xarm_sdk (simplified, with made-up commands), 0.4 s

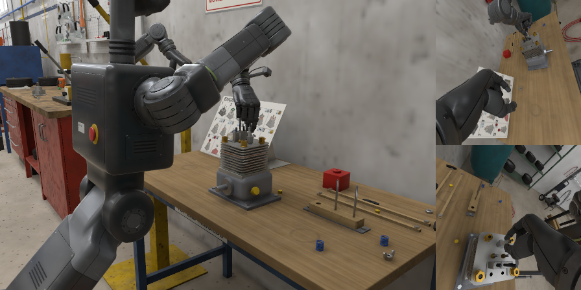R 420 -37 1000, 1 1 -100, -38 -92 -1, 0, tips 9 36 123, 17 56 124, 6 45 63, -10 43 56, -22 42 51. L 409 364 1113, -1 0 -100, -50 87 0, 15, tips 15 -26 124, 15 -68 125, 7 -43 74, -10 -40 66, -22 -39 60. Base. Camera -352 -892 1233, 58 78 -24, 80 -60 -1
right.set_servo_cartesian([420.5, -36.5, 1000.0, -179.6, -0.2, -22.4])
right.set_gripper_position(0)
right.move_thumb(9.2, 36.5, 122.9)
right.move_index(16.8, 56.2, 124.3)
right.move_middle(6.5, 44.9, 62.6)
right.move_ring(-10.4, 42.8, 55.7)
right.move_little(-21.8, 42.2, 50.7)
left.set_servo_cartesian([409.2, 363.6, 1113.3, -180.0, -0.4, -150.2])
left.set_gripper_position(129)
left.move_thumb(15.3, -26.0, 124.0)
left.move_index(15.3, -67.8, 125.2)
left.move_middle(6.5, -43.4, 74.0)
left.move_ring(-9.8, -40.3, 66.0)
left.move_little(-21.7, -38.9, 59.9)
base.move(0.0, 0.0, 0.0)

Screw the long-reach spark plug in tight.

right.set_servo_cartesian([419.1, -34.3, 999.8, -179.8, 0.0, -41.3])
right.move_thumb(13.9, 55.7, 115.9)
right.move_index(19.9, 38.2, 116.3)
right.move_middle(6.5, 45.0, 62.5)
right.move_ring(-10.6, 43.2, 55.6)
right.move_little(-21.1, 41.3, 51.3)
left.set_servo_cartesian([409.6, 364.2, 1113.3, -180.0, -0.4, -150.1])
left.set_gripper_position(128)
left.move_thumb(15.6, -26.2, 124.0)
left.move_index(15.3, -67.6, 125.1)
left.move_middle(6.5, -43.5, 74.2)
left.move_ring(-9.8, -40.3, 65.5)
left.move_little(-21.5, -38.9, 60.0)
base.move(-0.2, 0.0, 0.0)
